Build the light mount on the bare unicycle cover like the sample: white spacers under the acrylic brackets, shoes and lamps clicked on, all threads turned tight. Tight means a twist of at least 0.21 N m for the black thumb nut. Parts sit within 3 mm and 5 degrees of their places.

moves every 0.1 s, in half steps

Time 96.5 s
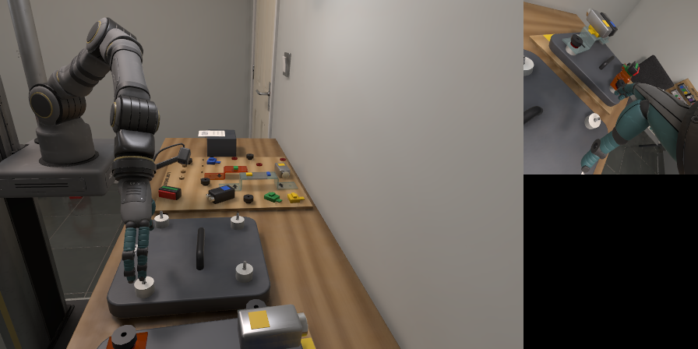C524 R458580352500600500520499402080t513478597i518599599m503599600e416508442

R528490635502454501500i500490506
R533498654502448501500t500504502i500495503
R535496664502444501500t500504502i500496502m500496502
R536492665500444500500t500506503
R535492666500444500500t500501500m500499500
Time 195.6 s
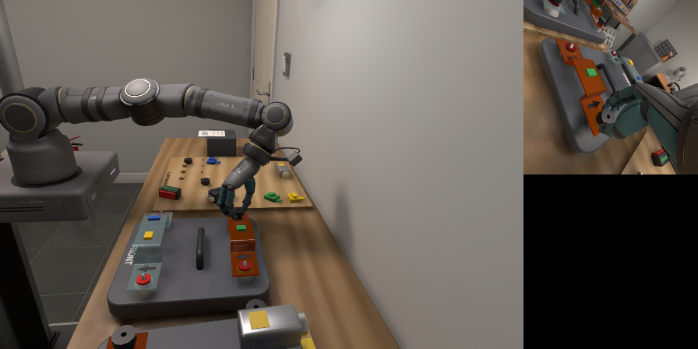C524 R492588397501600500420501441021t508522604i522555606m506557605e434538432

R501500503499472502500t499499499i501501499m500502500
R501500503499442502500t499497499i501503500m501504500
R499498502500410500500t502493500i499507500m500508500
R499498502500388500500t504495501i498507501m499508500e446420621
R497498501499376502500t504497501i497504500m499504500
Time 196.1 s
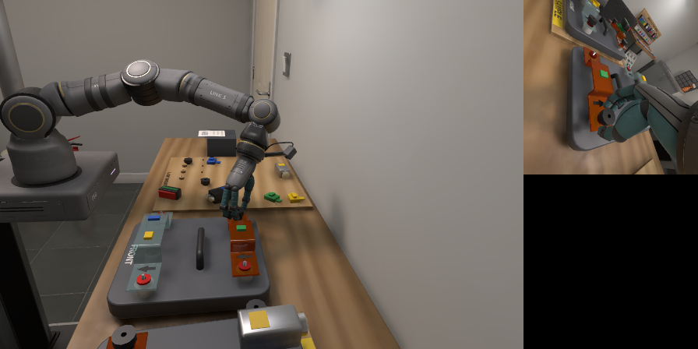C524 R492588398501600501451501413034t509517604i522561605m506565605e429528448

R497498501497370501500t503500501i498501500m499499500
R497498501497368501500m500496500
R497500501498368499500
R498502499500370500500m500498500
R498504499500370500500
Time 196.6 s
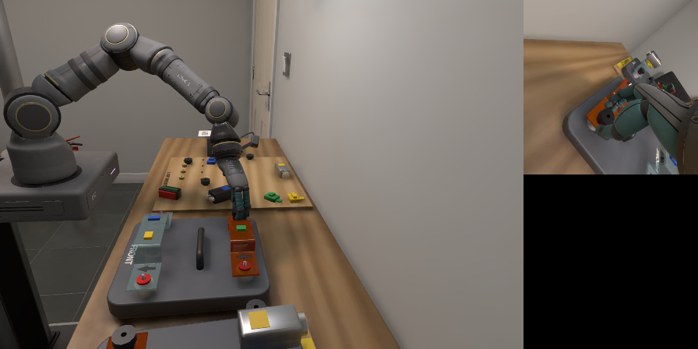C524 R491588398500600501540501408033t512516605i520562605m506562605e416508454

R500500500500382500500
R503494499499418497500
hold
hold
hold
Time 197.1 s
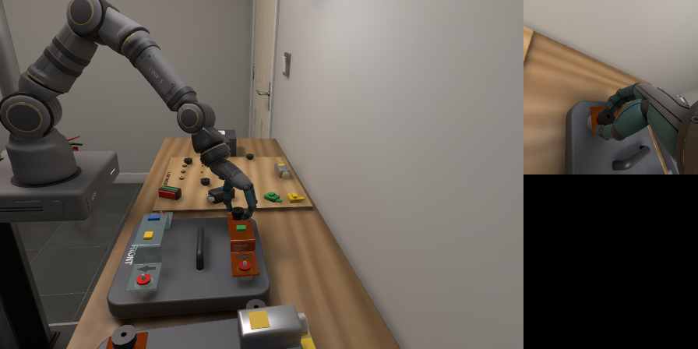C524 R491588398500600500582500443033t512517605i520562605m506562605e410496438

R501500498500500500500
Rt501501500m500499500
R501500498500502500500t501505500i500496500m500495500
R501500498500506500500
R501500498500508500500t500505500i500496500m500495500
Rt500505500i500496500m500495500
